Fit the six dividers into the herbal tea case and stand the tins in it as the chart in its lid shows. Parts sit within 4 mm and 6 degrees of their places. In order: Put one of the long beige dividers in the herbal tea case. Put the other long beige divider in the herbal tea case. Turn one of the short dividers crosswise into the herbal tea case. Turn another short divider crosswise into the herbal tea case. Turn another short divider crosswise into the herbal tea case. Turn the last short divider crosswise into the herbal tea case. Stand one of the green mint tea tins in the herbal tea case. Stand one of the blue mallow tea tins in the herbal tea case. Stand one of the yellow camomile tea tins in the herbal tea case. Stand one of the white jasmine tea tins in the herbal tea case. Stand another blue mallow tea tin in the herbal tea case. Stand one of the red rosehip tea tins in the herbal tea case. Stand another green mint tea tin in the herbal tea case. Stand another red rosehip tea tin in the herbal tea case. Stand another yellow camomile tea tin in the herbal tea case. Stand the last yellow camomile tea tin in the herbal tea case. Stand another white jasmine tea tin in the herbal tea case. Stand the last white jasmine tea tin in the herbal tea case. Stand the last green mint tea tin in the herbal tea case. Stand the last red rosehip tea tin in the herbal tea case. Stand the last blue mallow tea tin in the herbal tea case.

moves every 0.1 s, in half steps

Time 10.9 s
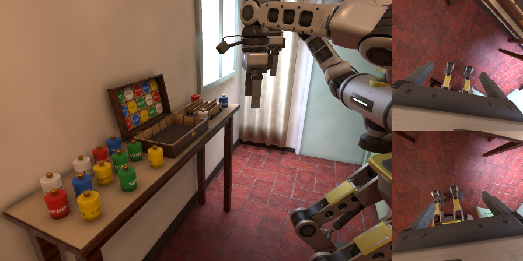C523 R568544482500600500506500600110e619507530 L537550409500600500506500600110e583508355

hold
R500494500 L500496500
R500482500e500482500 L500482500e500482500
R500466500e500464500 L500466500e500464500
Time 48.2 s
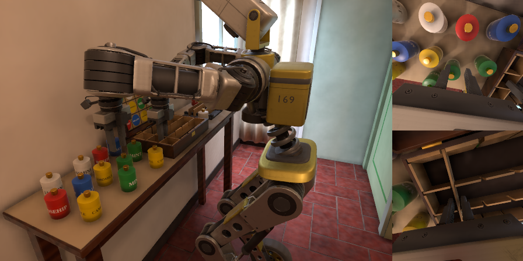C523 R465602465500600500545500589018e501528525 L435590423500600500544500590034e461520357

hold
R500486500
R500462500
R507438514500506500500
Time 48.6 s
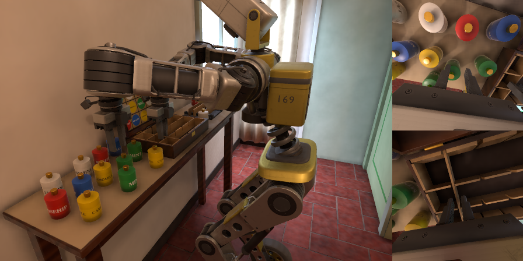C523 R465599465499600500545500589018e501527525 L435590423500600500544500590034e461520357

R521424537500518500500
R531432558500528500500
R539456570500534500500
R543480577499538498500e555472569
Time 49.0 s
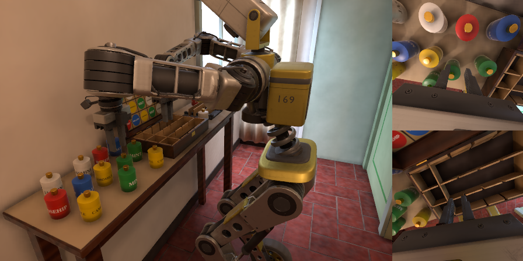C523 R471585476499600500560501580018e509518536 L435590423500600500544500590034e461520357

R543494581500540500500e558482567
R543502581502540499500e560494566
R545506581501538497500e563500563
R545508581499538498500e567500558
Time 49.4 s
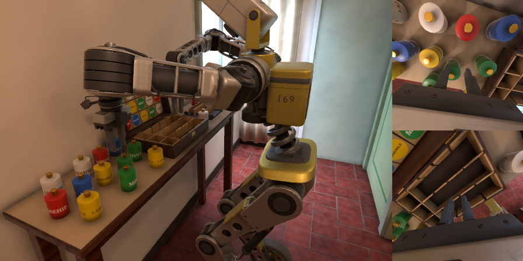C523 R481585493499600500581500559018e522516551 L435590423500600500544500590034e461520357

R545508581500538500500
R543508581502538499500
R545510581502540499500
R544510579500540500500
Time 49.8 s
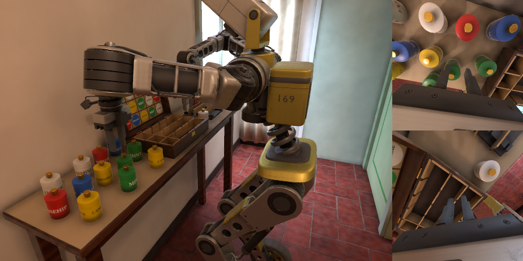C523 R490587511499600500594501533018e539518562 L435590423500600500544500590034e461520357

R544508579499538498500
R543508581501538497500
R543508581502538499500e588516523
R544508579500538500500e586516515
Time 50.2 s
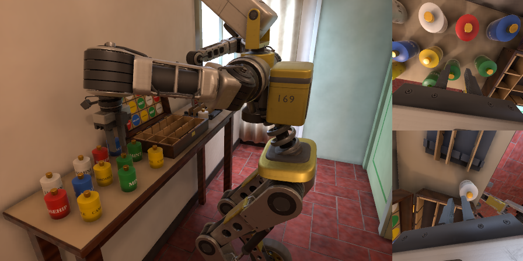C523 R500589528500600500600500505018e558522569 L435590423500600500544500590034e461520357

R544508579500540500500
R543510581502540499500
R543510581502538499500
R543512577502538499500
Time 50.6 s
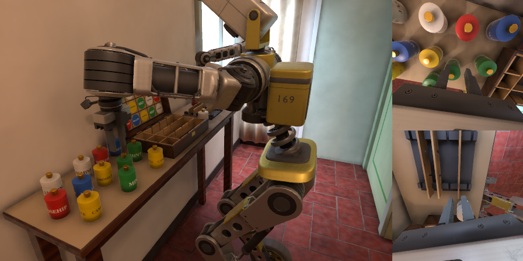C523 R509591545500600500597500476018e576528571 L435590423500600500544500590034e461520357

R540514572500536500500
R530518556500526500500
R516522532500514500500
R506520513502506499500
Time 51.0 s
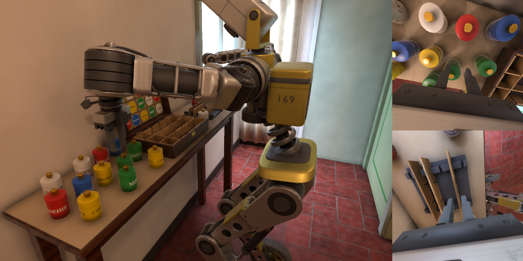C523 R515595557500600500590500457018e586533570 L435590423500600500544500590034e461520357

hold
hold
R499500498
hold
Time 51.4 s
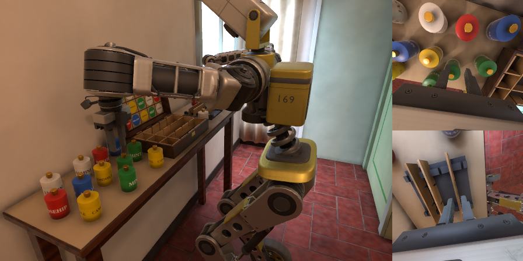C523 R516596557500600500590500456018e586534570 L435590423500600500544500590034e461520357

hold
R500508500
R500514500
R500520500
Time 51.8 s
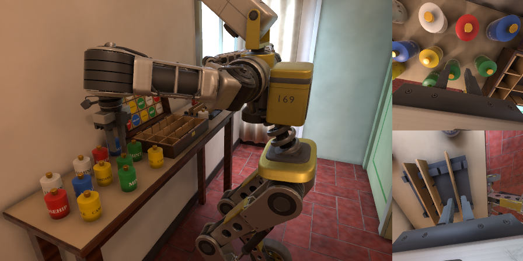C523 R516598557500600500590500456018e586534570 L435590423500600500544500590034e461520357

R497520499
R500520500
R500516500
R500510500
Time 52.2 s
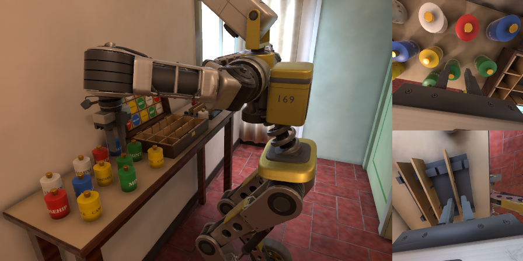C523 R516602557500600500590500456018e586534570 L435590423500600500544500590034e461520357

hold
hold
hold
R500500500500500500482
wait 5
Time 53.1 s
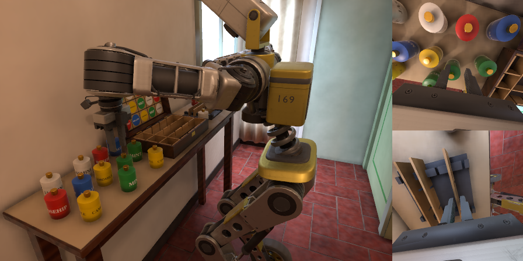C523 R515602557500600500590500456003e585534570 L435590423500600500544500590034e461520357

hold
hold
R500492500
R500476500
R497454495500498500500
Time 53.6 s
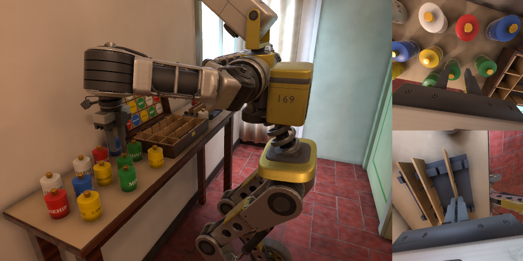C523 R516600557500600500590500456003e586534570 L435590423500600500544500590034e461520357

R494430487500494500500
R484422472500484500500e483474502
R472432453500474500500e462462504
R465452439502466499500
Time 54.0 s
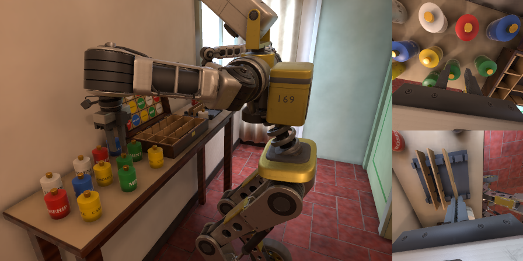C523 R513586553499600501593501464003e582529570 L435590423500600500544500590034e461520357

R462470434502462499500
R462484434500462500500
R464492433498462501500
R464498433500462500500e434472493
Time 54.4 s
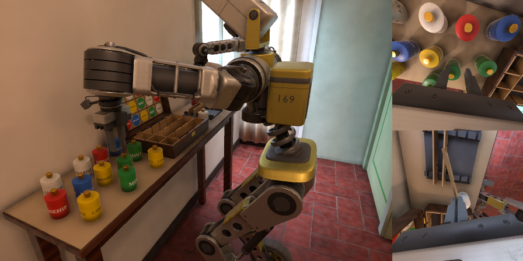C523 R504580537500600501600500494003e568523570 L435590423500600500544500590034e461520357

R462500434501462502500e431470487
R461500435501462502500
R462500434500464500500
R462502434500464500500
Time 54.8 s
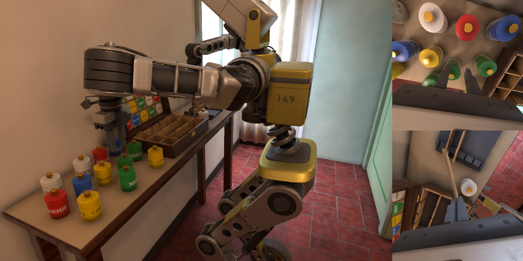C523 R496580523499600502597500522003e552517567 L435590423500600500544500590034e461520357

R462502434501462502500
R462500434501462502500
R462500434500462500500e433484464
R463502436500464500500
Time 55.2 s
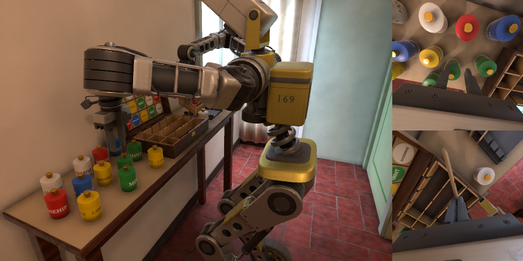C523 R488581508498600502587500549003e537514560 L435590423500600500544500590034e461520357

R463502436501464502500
R464502433501462502500
R462502434501462502500
R462504434500462500500
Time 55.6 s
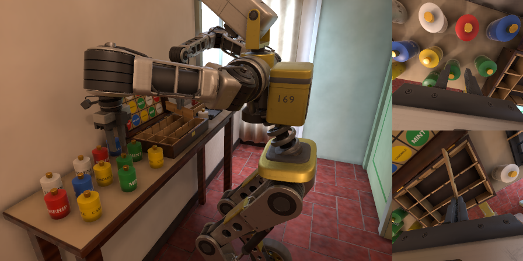C523 R480581494497600503570500571003e523514551 L435590423500600500544500590034e461520357

R462506434500462500500
R464512437501464502500
R467520443501468502500
R476526456500476500500e468510462
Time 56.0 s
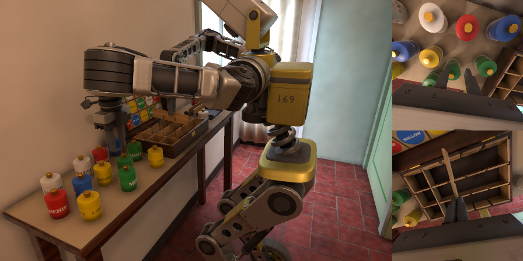C523 R473584481496600503549500587003e512517540 L435590423500600500544500590034e461520357

R489532479500488500500
R498526496
R501516502
R501508502
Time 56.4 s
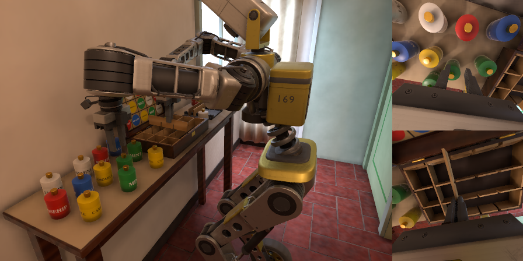C523 R471589478496600502544500590003e509519537 L435590423500600500544500590034e461520357

hold
R498500501
hold
hold
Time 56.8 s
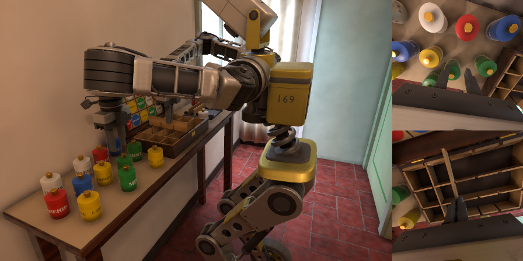C523 R471590478496600502544500590003e509519537 L435590423500600500544500590034e461520357

R502502499
R505504497499500503500
R505508497
R504510498
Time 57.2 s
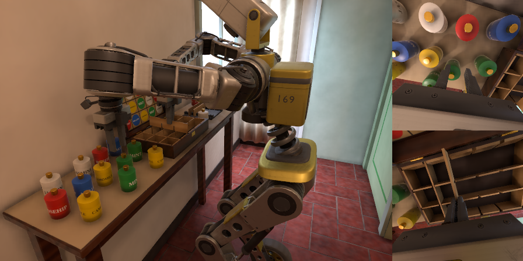C523 R472591478495600502544501590003e510519537 L435590423500600500544500590034e461520357

R502510499
R502506499
R502504499499500498500
R502506499498500496500
